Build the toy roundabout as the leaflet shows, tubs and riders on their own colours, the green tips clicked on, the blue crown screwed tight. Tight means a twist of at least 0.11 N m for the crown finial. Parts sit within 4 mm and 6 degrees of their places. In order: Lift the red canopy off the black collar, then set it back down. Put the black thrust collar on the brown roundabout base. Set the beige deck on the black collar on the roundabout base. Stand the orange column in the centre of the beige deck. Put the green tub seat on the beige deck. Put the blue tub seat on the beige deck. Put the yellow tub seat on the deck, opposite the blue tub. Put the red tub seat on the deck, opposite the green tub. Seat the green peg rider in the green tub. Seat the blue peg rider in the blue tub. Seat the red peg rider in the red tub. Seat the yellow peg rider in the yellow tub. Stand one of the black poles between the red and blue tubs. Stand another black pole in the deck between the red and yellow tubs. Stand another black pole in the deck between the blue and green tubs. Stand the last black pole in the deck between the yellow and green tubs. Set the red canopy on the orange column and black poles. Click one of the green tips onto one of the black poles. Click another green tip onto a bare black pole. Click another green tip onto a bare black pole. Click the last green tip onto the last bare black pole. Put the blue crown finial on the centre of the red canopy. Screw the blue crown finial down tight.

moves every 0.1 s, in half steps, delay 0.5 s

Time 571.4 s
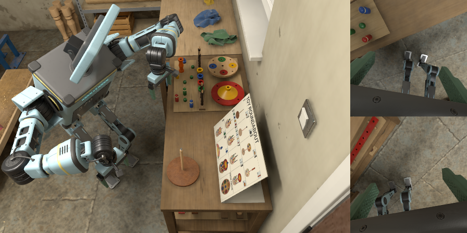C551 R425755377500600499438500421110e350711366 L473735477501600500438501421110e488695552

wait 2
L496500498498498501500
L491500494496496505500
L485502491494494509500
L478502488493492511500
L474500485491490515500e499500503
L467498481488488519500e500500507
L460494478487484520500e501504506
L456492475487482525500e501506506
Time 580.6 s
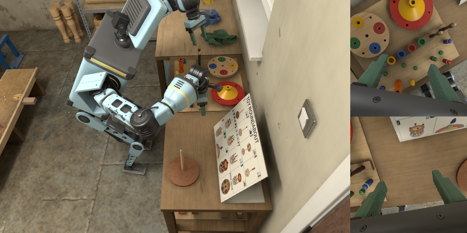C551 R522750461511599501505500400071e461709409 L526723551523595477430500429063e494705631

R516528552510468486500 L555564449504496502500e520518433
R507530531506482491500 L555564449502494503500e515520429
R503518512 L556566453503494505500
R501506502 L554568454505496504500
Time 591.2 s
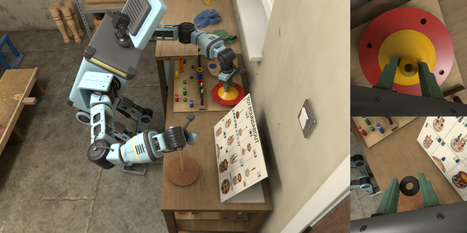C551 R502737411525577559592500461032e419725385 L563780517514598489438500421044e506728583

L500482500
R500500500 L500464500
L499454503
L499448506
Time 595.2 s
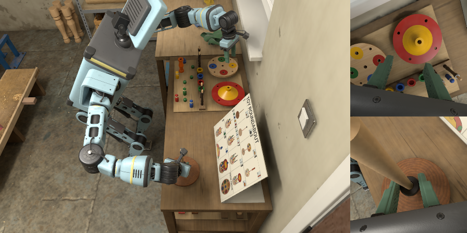C551 R495782402524576560592501462032e406730384 L563735530514598489438500421053e504705589

hold
R500504500498502501500
hold
hold
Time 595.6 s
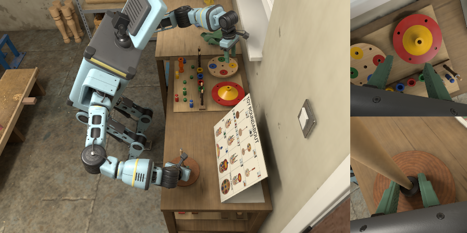C551 R495789402524576560592501461032e407732384 L563735530514598489438500421053e504705589

R500504500500500500522 L498496501500504500500
R499502498 L495490503500508500500
R495486489 L493488504500508500500
R492472479 L492490505500510500540
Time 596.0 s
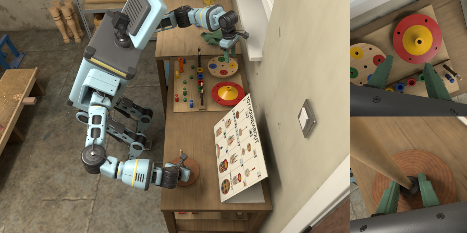C551 R495790402525576560592501461032e407732384 L563735530514598489438500421053e504705588

R493460481 L490490506500514500540
R496454490 L488492507499516498540
R501434502497498502500 L486494508499520498533
R505414511494498501500 L485496510500522500500
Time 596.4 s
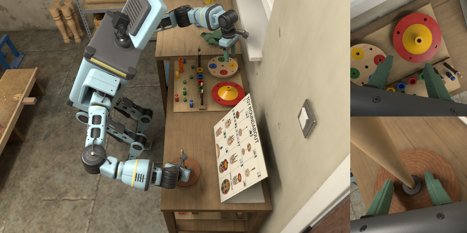C551 R494790402525576560592501461054e407732384 L562734530513598489435500424053e504705589

R508404524490496504500 L483496511500524500500
R511406536489496505540e521484499 L483496511498524501500
R518414555489496505540e531486500 L483496511498526501500
R524426568489494505540e546486502 L481498512500526500500
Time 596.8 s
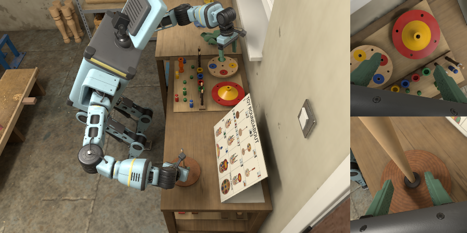C551 R493781398525576560592501461054e405730384 L560732532513598487427500431098e504705592

R527442580489494505536e555490506 L481500512500526500500
R529450588489496505500 L481498512499526498500
R529464592489496505500 L480500513498526501500
R533472598489496505500 L480500513498526501500e498498520
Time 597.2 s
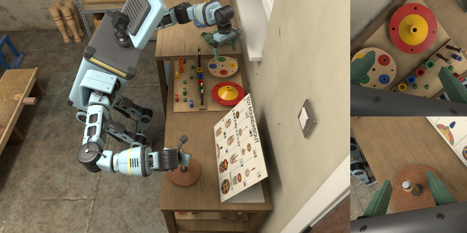C551 R495762403522581555593500463060e407728384 L557731534510598485417500444110e504705597

R533476598489496505500 L481502512500526500500
R531476599488494503500 L481500512500528500500
R533476598488494503500 L480500513498528501500
R533476598488496503500e581472543 L480502513498526501500
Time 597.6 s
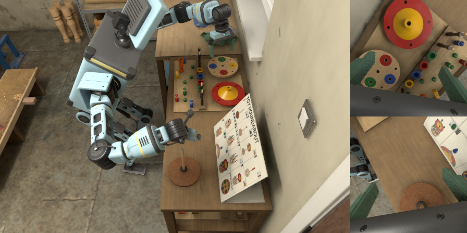C551 R501747423517587547594500466110e419725385 L552731536507598482407500464110e504707602

R533476598489496502500 L481504512499524498500
R532476596489496502500 L482504509499524498500
R532478596489496505500 L482506509498524501500
R533476598488496503500e573462575 L485504510498522501500
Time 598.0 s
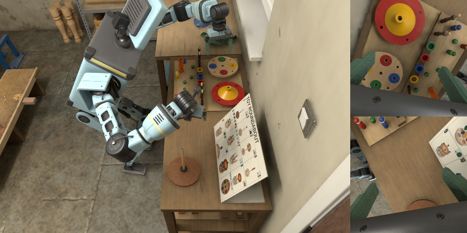C551 R509742444512591539595500469110e436723391 L548731539503598481401500484110e503707606

R533478598488496503500 L487506510500520500500
R533480598489496502500 L486508508500516500500
R533488595489496502500 L490508506500512500500
R529498588491498501500 L493510504500510500500
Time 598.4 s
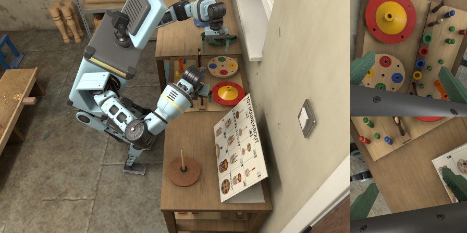C551 R516736466509594531596500472110e455717402 L544732541500598480400500504110e503709611

R521514564 L493510504500508500500
R513524536e514504526 L493510504500508500500
R507518515500498500500e504500510 L496506500
hold
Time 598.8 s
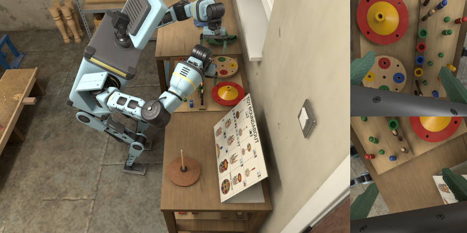C551 R524732487505597523597501475110e471709420 L540733543497598480402500517110e503711613

hold
R498498501
B500500501
B500504508
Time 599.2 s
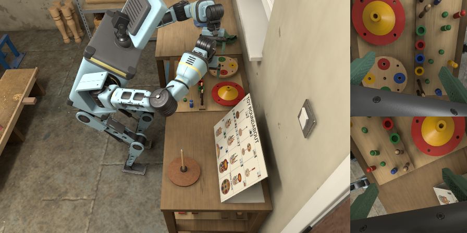C551 R528735500505598520597500476110e478707434 L539735544496598480403500524110e503712615

B500512521
B500521535
L501502509498500501500 B499527546
B499529551
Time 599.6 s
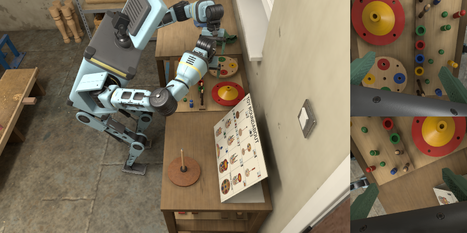C551 R528735500505598520597500477110e478707434 L539735544496598480403500524110e503713615

B499528550
B499524543
B500518533
R501500497 B500511519
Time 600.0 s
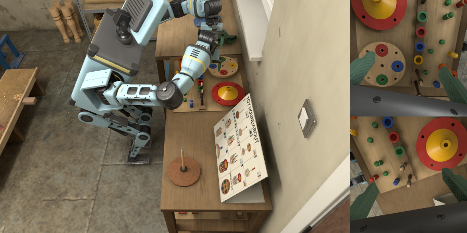C551 R531735516503598521599500484110e485707444 L539735562497598480401500516110e498713626

hold
hold
hold
hold
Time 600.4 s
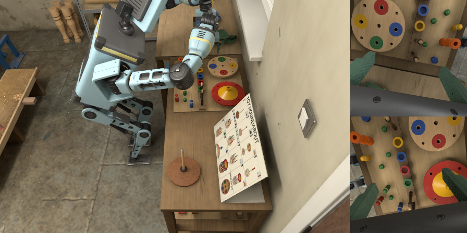C551 R533735548500598520600500499110e498707471 L534736594500598479400500502110e484713653

hold
hold
hold
R512496500 L512496500
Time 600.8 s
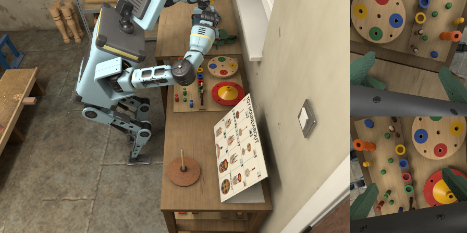C551 R533735552500598520600500501110e500707477 L533736598500598479400500500110e481713658

R527496502 L526496500
R549512503 L547514499
R567536501 L566538499
R577558502 L577558499
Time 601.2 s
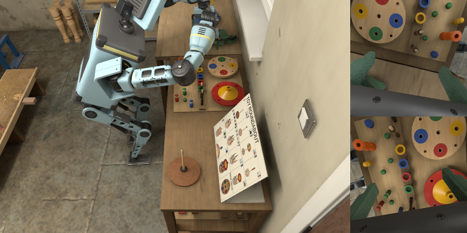C551 R533735552500598520600500501110e500707477 L533736598500598479400500500110e481713658

R577568502 L578568501
R568580503 L568580500
R558588502e504536528 L557588500
R545596500 L543598501
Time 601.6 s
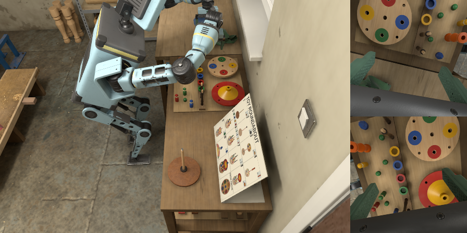C551 R541737553499598520600500501110e501707480 L540737598500598479400500500110e483713654

R533598500 L532602499e506540480
R520602502 L522602501
R512596500 L513594501
R506576501 L506574499
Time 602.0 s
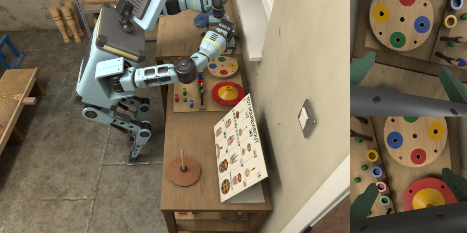C551 R555750553499598520600501501110e503715489 L555751598499598479400499500110e488718643

R503550501 L502550499
R500526500 L500526500
hold
L500500500
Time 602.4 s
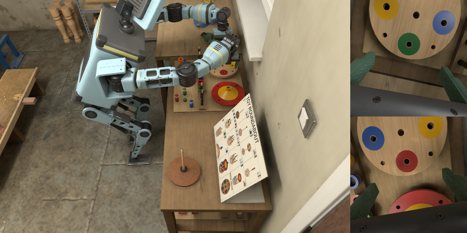C551 R563774553499598520600501501110e504725493 L562775598500598479400500500110e490727637

hold
R500500500 L501502502
R498510497 L498510504
R496520493 L494520506
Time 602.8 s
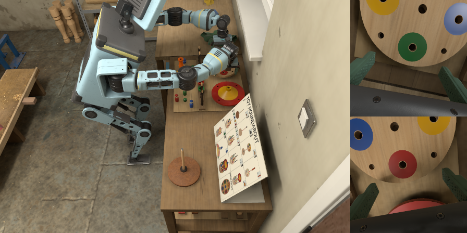C551 R563784553499598520600501501110e504732494 L563785598500598479400500500110e490733637

R499528494e499508491 L496526505
R501528497 L498526501
R499526498 L499526498
R498524501 L501522497
R499520503 L501518497
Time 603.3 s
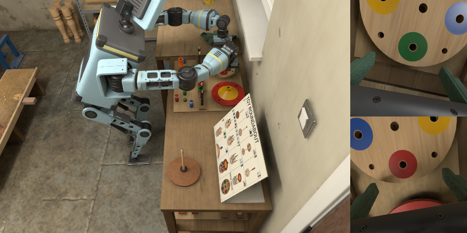C551 R563785553499598520600500501110e504732493 L563785599500598479400500500110e490734637

R499516503 L500514496
L499508498
hold
L500500500
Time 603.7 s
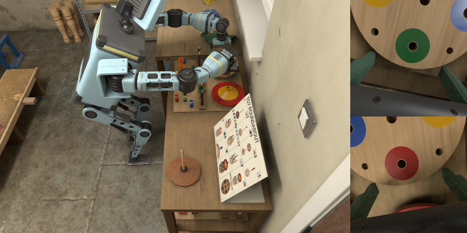C551 R563791552499598520600500501110e503734492 L562791599500598479400500500110e489737638

R501500502500500500480 L500500500500500500480
hold
L500500500
hold
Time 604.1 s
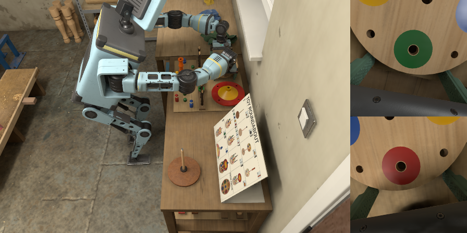C551 R562794552499598520600501501110e503736492 L562794598500598479400500500110e489739637

R500500500500500500478 L500500500500500500478
hold
hold
hold
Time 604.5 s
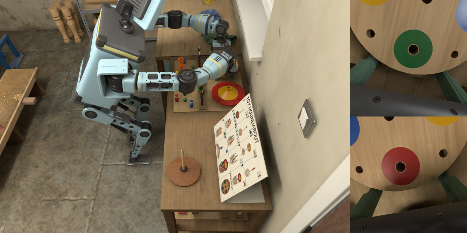C551 R563794552499598520600501501090e503736493 L562794599500598479400500500091e489739637

hold
hold
R499484506 L498484489
R499468506 L498468489
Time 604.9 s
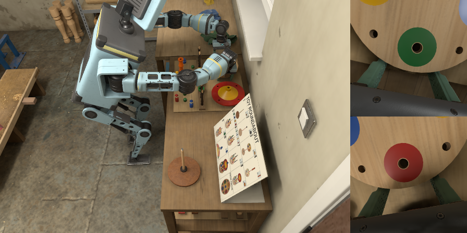C551 R563794552499598520600501501068e503736492 L562794600500598480400500499068e489739637

R498448504 L497448488e502470503
R496434500 L495434484
R493420497 L494420483
R493412497 L493412481
R493406497e499448491 L493408481
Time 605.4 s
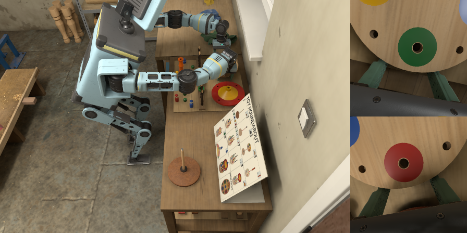C551 R563792551499598519600501501068e503736492 L562792600500598480400500499068e489738638

R494406494 L494406480
R493408493 L492406476
R490412487 L490410473
R483416477 L483416461e498450485
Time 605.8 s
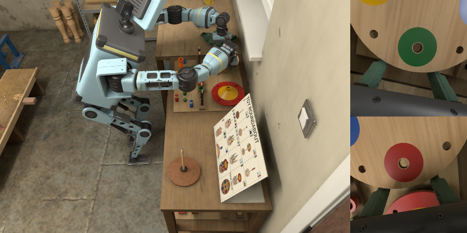C551 R562778550499598519600500501068e504730490 L561778598500598480400500499068e490731639

R477422463502498499500e491462459 L474422448497500499500e498456485
R472438444503492501500e490472443 L461438430500494500500
R470454429503488501500e486482429 L451454415500490500500
R466476422501486502500e481496420 L446474406498490501500
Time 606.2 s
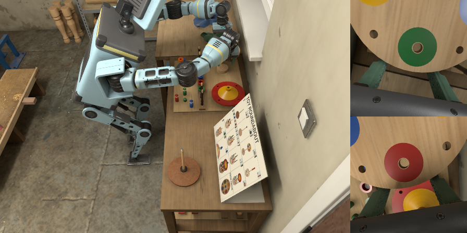C551 R560758547499598519600501501068e503719487 L560758595500598480400500499068e490722637

R464488419500486500500 L442486404497488499500
R464496419501486502500 L441494402497488499500
R464498419501486502500 L441498402498488501500
R464498419503486501500 L443498401498488501500
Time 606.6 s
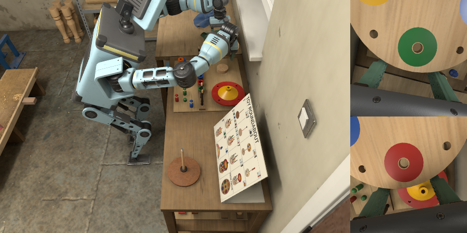C551 R555744536499598520600500504068e502712478 L554744584501598481400500495068e490713634

R462498417502484499500e462504427 L442498400498488501500
R462498417500484500500 L442498400497488499500
R462498420501486502500 L443498401497488499500e501486445
R463498422501486502500 L444496403498488501500
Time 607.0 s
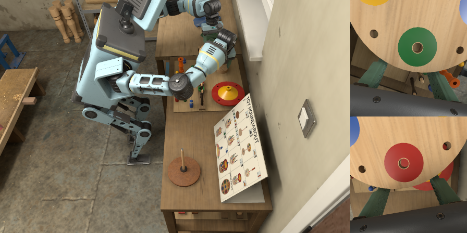C551 R548741517497598519599501514068e497713460 L541741565504598480401501485068e490712631

R465498425501486502500 L446496406498488501500
R471500438501488502500 L456498422497492499500
R479500459500492500500 L469498444497494499500
R487498482500494500500 L483500468
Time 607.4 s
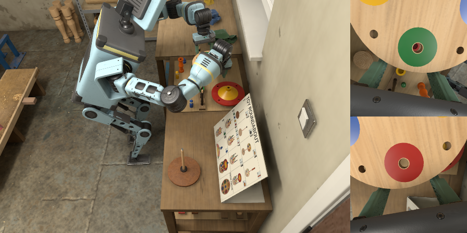C551 R540741498495598519597500525068e488715444 L529742545506598481403501475068e491712622

R494498499
L500498493
hold
hold
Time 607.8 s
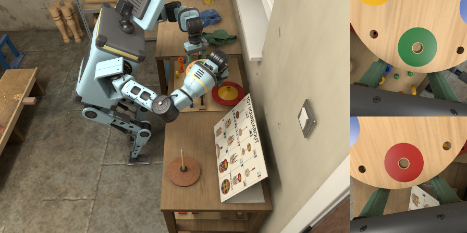C551 R534741482493598519595500533068e480717433 L518741528507598481406501467068e491709610

hold
B500499499
B500497498
B500496497
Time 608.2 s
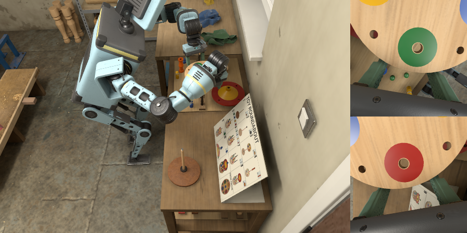C551 R533741481493598518594501534068e478717432 L517741526507598481406500466068e490709607

B500495496
B500493495
B500492494
B500491493
B500491492
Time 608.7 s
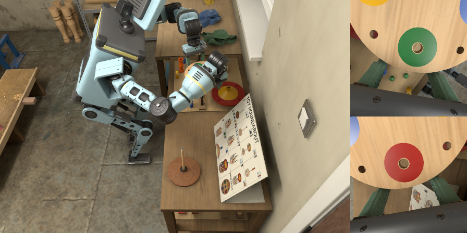C551 R533741479493598518594501533068e477717431 L517741524507598481406500466068e491709606

B499490492
B499490493
B500490493
B500491493
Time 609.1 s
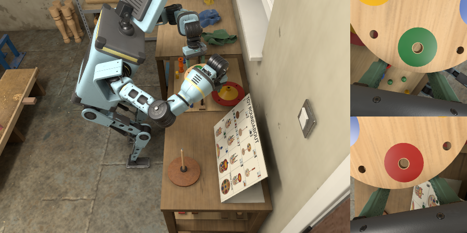C551 R532741474493598518595501532068e476717427 L517741519506598481405500468068e492709602

B500491493
B500492494
B500493495
B500495496
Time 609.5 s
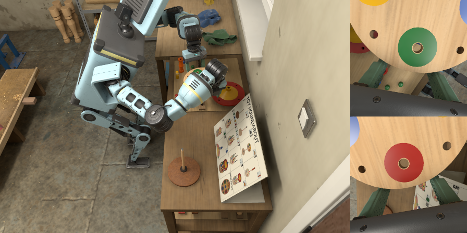C551 R530741466494598518595501530068e473717421 L516741512506598481405500470068e493709595

B500496497
B500498498
hold
B500499499
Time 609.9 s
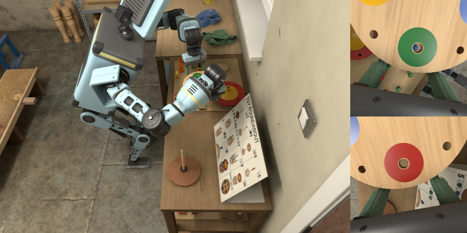C551 R529741460494598518596501528068e471717415 L516741506506598481404500472068e494709589

B500497498
B500495496
B500494495
B499493495
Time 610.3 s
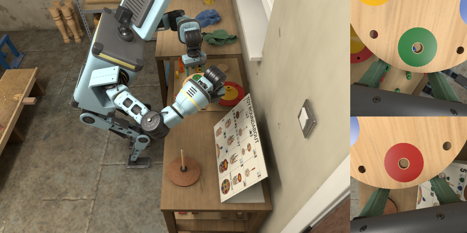C551 R528741457494598519596501527068e469717412 L515741503506598481404500473068e495709586

B499492494
R497498507 B500491493
B500490492
B500490492
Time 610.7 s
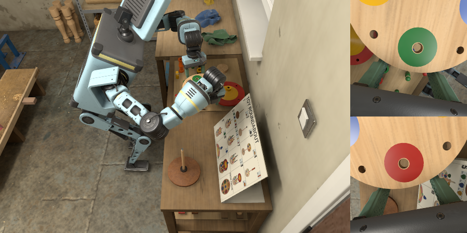C551 R527741455494598519597501526068e469717411 L515741501505598481404500474068e495709585

B500490492
B500490493
B500491493
B500492494
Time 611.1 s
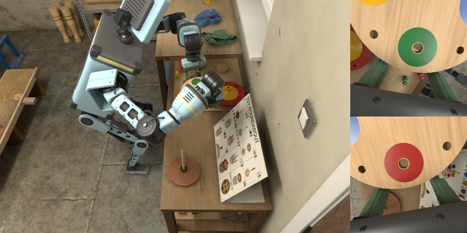C551 R525741449495598519597501524068e466717406 L514741495505598481403500476068e496709579

B500493494
B499494495
B499496497
B500497498
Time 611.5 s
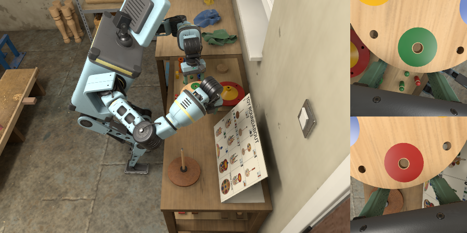C551 R523741441495598519598501522068e463717400 L513741488505598481402500478068e497709572

hold
hold
B500498499
B500496497
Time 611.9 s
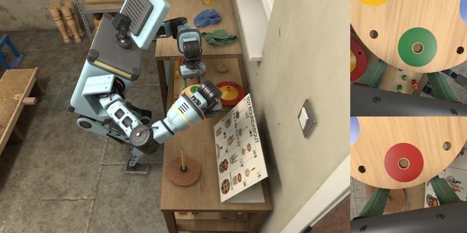C551 R521741436495598519598501520068e460717395 L512741483504598480402500480068e497709567

B500494495
B500493494
B500492494
B500491494
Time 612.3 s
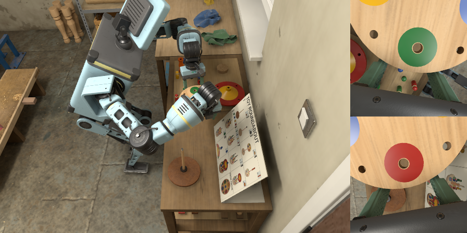C551 R521741435495598519598501520068e460717394 L512741482504598480402500480068e497709566

B500491493
B499490492
B499490492
B500490493
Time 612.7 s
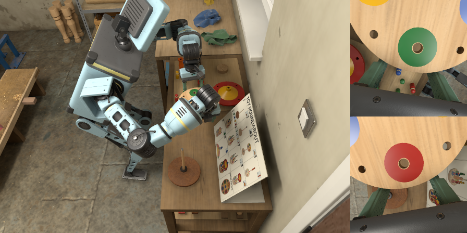C551 R520741430496598519598501518068e458717391 L511741477504598480402500481068e498709563

B500491493
B500492493
B500493494
B500494495
